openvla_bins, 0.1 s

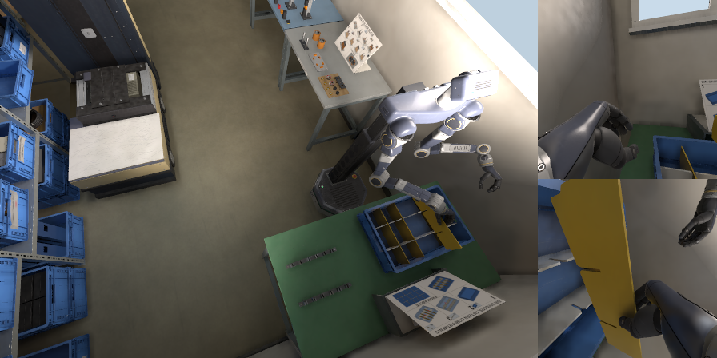R 1026 260 1378, 21 90 39, 86 -36 36, 0, tips 15 39 125, 22 55 126, 5 53 125, -12 49 122, -28 51 109. L 1292 58 1378, -25 90 35, -71 -42 57, 25, tips 15 -27 124, 21 -67 125, 4 -67 125, -12 -67 122, -28 -70 109. Base. Camera 2326, 8 -39 -92

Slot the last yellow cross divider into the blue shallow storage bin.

128 130 133 128 128 128 0 128 128 128 128 128 128 128 128 128 128 128 128 128 128 128 128 128 128 128 128 128 66 128 128 128 128 128 128 128 128 128 128 128 128 128 128 128 128 128 128
